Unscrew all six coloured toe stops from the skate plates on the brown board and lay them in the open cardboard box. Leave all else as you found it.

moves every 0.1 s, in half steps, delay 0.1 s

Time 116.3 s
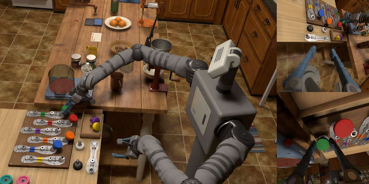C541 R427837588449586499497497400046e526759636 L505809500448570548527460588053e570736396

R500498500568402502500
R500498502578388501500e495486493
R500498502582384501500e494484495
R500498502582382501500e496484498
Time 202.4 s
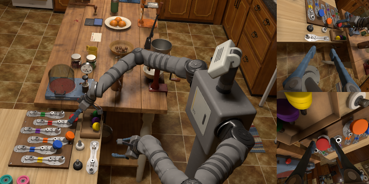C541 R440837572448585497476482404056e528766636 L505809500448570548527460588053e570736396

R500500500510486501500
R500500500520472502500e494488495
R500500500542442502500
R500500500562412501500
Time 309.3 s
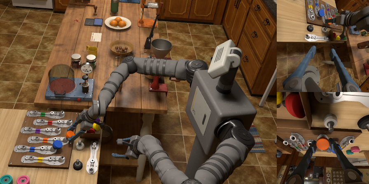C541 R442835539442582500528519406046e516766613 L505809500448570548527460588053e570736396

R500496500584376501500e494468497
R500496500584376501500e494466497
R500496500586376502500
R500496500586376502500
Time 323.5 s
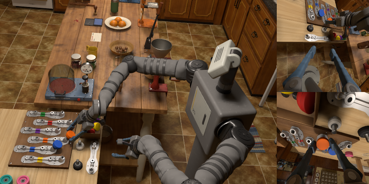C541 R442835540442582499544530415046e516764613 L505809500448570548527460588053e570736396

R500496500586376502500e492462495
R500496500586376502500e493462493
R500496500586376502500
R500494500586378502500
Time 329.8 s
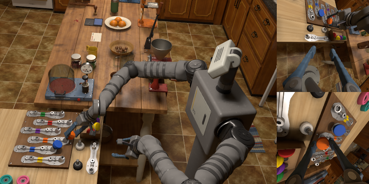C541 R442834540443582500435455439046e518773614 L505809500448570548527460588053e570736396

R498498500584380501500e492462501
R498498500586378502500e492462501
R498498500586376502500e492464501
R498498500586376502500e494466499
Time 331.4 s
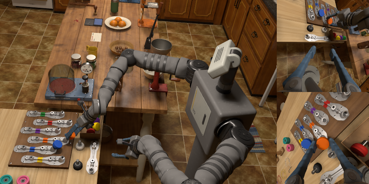C541 R442834539443582499546533582046e514751611 L505809500448570548527460588053e570736396

R502492500586376502500
R502492500586376502500
R502492500586376502500e497464486
R502492500586376504500e497462486
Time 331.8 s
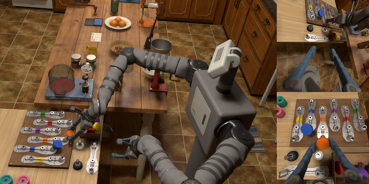C541 R443834540444583499477485596046e513747609 L505809500448570548527460588053e570736396

R502492498586376504500
R502492498586376502500
R502492498582384501500
R502492498558416501500
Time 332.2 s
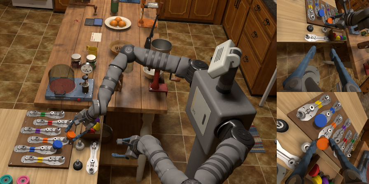C541 R442834540443582500424448540046e512742606 L505809500448570548527460588053e570736396

hold
hold
hold
hold
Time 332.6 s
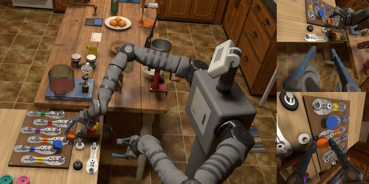C541 R442834540443582500418443496046e512740605 L505809500448570548527460588053e570736396

hold
R502492498498502500510
R502492498492512501509
R502492498468546501500
R502494500442584499500
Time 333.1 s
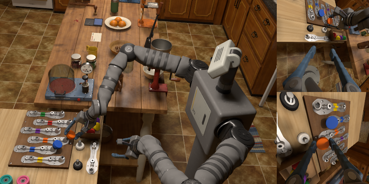C541 R442834540443582500418443498048e512740605 L505809500448570548527460588053e570736396

R504506504422610497500
R500506502414622498500
R500504500414624498500
R500504500412626498500e503526512
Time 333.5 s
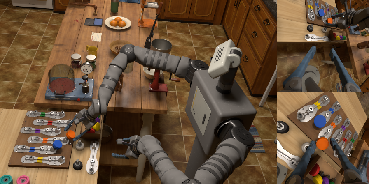C541 R443833539443582500434455561055e513743607 L505809500448570548527460588053e570736396

R500504502412626498500
R500502500412626500500
R500502500414626500500
R498502500414626500500
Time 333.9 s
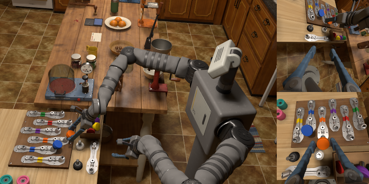C541 R443834539443582499498500600055e513748610 L505809500448570548527460588053e570736396

R498502500412626498500
R498502500412624498500e505526510
R500502500412624498500
R500500500412626500500
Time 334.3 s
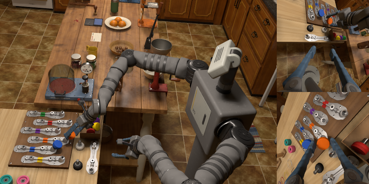C541 R442834539443582499563544564055e514753612 L505809500448570548527460588053e570736396

R500500500412626500500
R500500502412626498500
R500500500412626498500e506528505
R500500500412626498500e504526502
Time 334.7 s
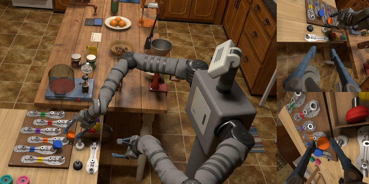C541 R442834539442582499580556480055e515759613 L505809500448570548527460588053e570736396

R500500500414626498500
R500500500412626500500
R500502500412626500500
R500500500412626500500
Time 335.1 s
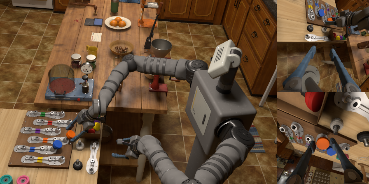C541 R442834539442582499538526411055e516764614 L505809500448570548527460588053e570736396

R500500500412624498500e506530501
R500500500412624498500e506528499
R500500500412624500500e506528499
R500500500418620499500
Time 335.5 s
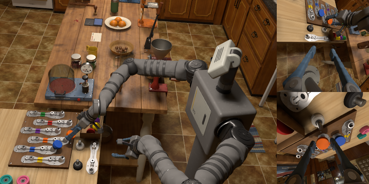C541 R442834539443582499467476409055e517769614 L505809500448570548527460588053e570736396

R500500500442586499500
R498500500468546499500
hold
hold
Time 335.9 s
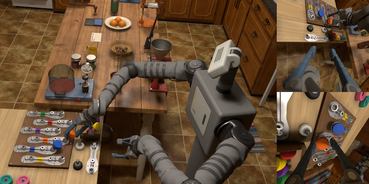C541 R442834539443582500427450453055e518773613 L505809500448570548527460588053e570736396

hold
hold
R502500500502498500482
R502500500504494500500
R500500500510486501500
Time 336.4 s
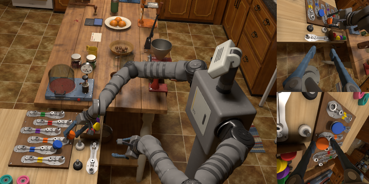C541 R442834539443582500427449455055e518774614 L505809500448570548527460588053e570736396

R500500500520472502500
R500500500542442502500
R498498500562410501500
R498498500578388501500e492466501
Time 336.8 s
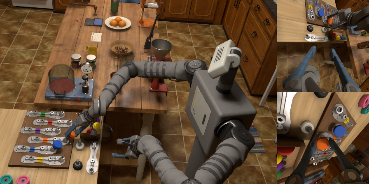C541 R442834540442582500439457433046e518773614 L505809500448570548527460588053e570736396

R498498500584380501500e492462501
R498498500584378501500e492462501
R498498500586378502500e492466499
R498498500586376502500e494466499
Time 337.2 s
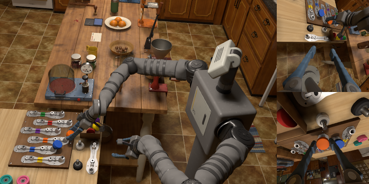C541 R442834540442582500501500400046e516767614 L505809500448570548527460588053e570736396

R498498500586376502500e494466499
R500498500586376502500
R500498500586376502500
R500496500586376502500
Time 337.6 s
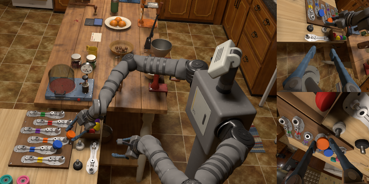C541 R443834539442582499564544437046e515762614 L505809500448570548527460588053e570736396

R500496500586376502500
R500496500586376502500e495464493
R500496500586378502500
R500494500586378502500
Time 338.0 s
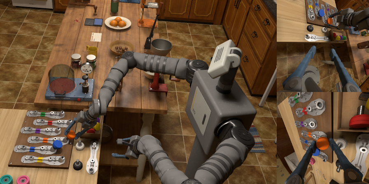C541 R443834539443582498580556520046e514757613 L505809500448570548527460588053e570736396

R500494500586378502500
R500494500586376502500
R500494500586376502500
R502492500586376502500e495464488
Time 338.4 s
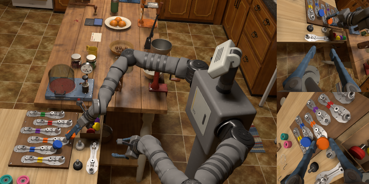C541 R443834539443582499538528588046e514752611 L505809500448570548527460588053e570736396

R502492500586376502500e495462486
R502492500586376502500
R502492500586376502500
R502492500586376502500
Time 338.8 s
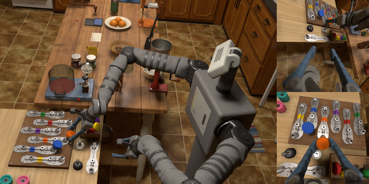C541 R443834540444583500468479592046e513746609 L505809500448570548527460588053e570736396

R502492498586376502500
R502492498586376502500
R502492498580382501500e499466486
R502492498558416501500
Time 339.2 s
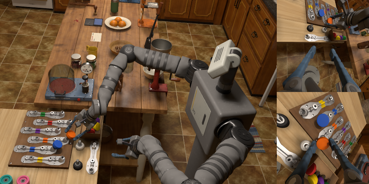C541 R443834540443582500421446530046e512742607 L505809500448570548527460588053e570736396

hold
R502492498510484501500
hold
hold
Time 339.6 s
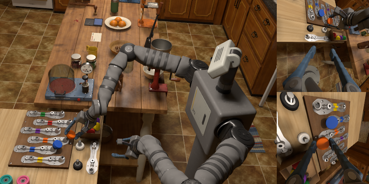C541 R443834540443582500418443496046e512739605 L505809500448570548527460588053e570736396

hold
R502492498498502500510
R502492498490512501509
R502492498466546501500
R502498500442584499500
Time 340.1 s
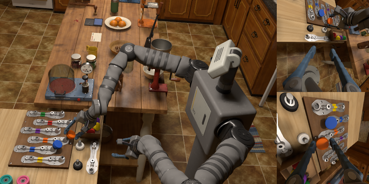C541 R443832539442582500418442501056e512739605 L505809500448570548527460588053e570736396

R502508504424610497500
R500506502416622499500
R500504502412624498500
R500504502412626498500
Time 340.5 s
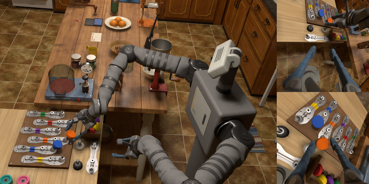C541 R443833539443582500440459569055e513743607 L505809500448570548527460588053e570736396

R500502500412626498500e503526512
R500502498412626500500e503524510
R500502500412626500500
R498502500412626500500
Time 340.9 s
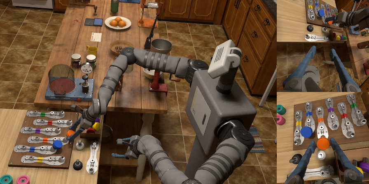C541 R443833539443582499507506600055e513748610 L505809500448570548527460588053e570736396

R498502500412626498500
R498502500414624498500
R500502502414624498500
R500502502412626498500e505526508
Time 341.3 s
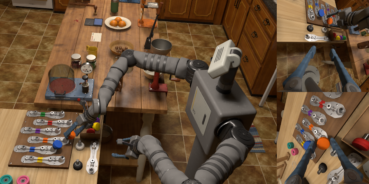C541 R442833539443582499568548555055e514753612 L505809500448570548527460588053e570736396

R500500500412626500500
R500500500412626500500
R500500500412626500500
R500500500412626498500
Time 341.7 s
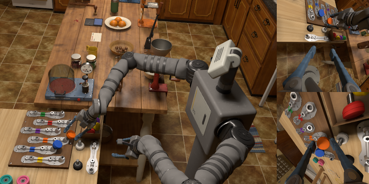C541 R442834540442582499578555469055e515758613 L505809500448570548527460588053e570736396

R500500500412626498500e506530503
R498500500412626498500e506528503
R500500500412626500500e506528501
R500500500412624500500e506532501
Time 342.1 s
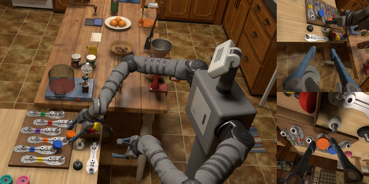C541 R442834539442582499529519406055e516764614 L505809500448570548527460588053e570736396

R500500500412624500500e508532501
R500502500412624498500e508534501
R500500500412626498500e508534499
R500500500418618499500e508532497
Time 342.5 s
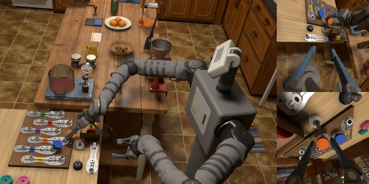C541 R442834540442582499459470414055e517769614 L505809500448570548527460588053e570736396

R500500500442586499500
R500500500468546501500
hold
hold
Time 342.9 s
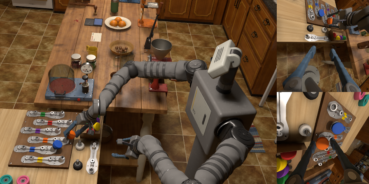C541 R442834539443582500427449455055e518773614 L505809500448570548527460588053e570736396

R500500500500500500500
hold
R500500500502498500482
hold
R500500500506490501500
R500500500514482499500
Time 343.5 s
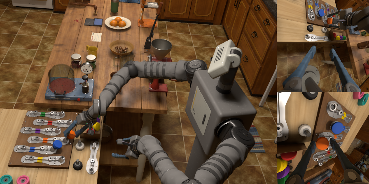C541 R442834539442582500427448455054e518774614 L505809500448570548527460588053e570736396

R498498500530456501500
R498498500552424501500
R498498500572398500500e492468501
R498498498582384501500e490464499
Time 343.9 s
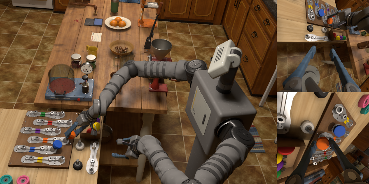C541 R443834540442582500440457433046e518772614 L505809500448570548527460588053e570736396

R498498500586378502500e492462499
R498498500586376502500e492466499
R500498500586376502500e492466499
R500498500586376502500
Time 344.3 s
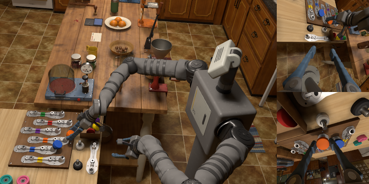C541 R443834540442582499501500400046e516766614 L505809500448570548527460588053e570736396

R500498500586376502500
R500498500586378502500
R500498500586378502500
R500496500586376502500e494464495
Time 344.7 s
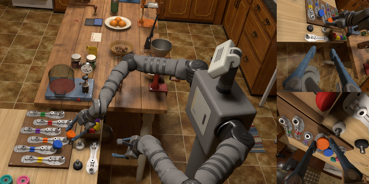C541 R443834539442582499564544437046e515761614 L505809500448570548527460588053e570736396

R500496500586376502500e495462493
R500496500586376502500e495462492
R500496500586378502500
R500494500586376502500
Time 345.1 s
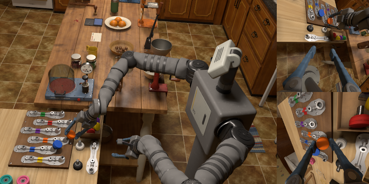C541 R443834539443582498580556520046e514756613 L505809500448570548527460588053e570736396

R500494500586376502500
R500494500586376502500
R500494500586376504500
R500492500586376504500e497464488
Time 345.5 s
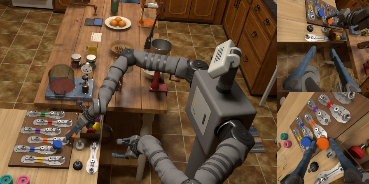C541 R443834539444583499538527588046e514751611 L505809500448570548527460588053e570736396

R502492500586376504500
R502492500586376502500
R502492500586376502500
R502492498584376501500
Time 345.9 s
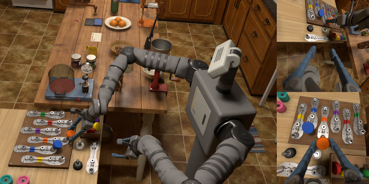C541 R443834540443582500468478592046e513746609 L505809500448570548527460588053e570736396

R502492498584376501500
R502492498584376501500
R502492498570398500500
R502492498544436500500
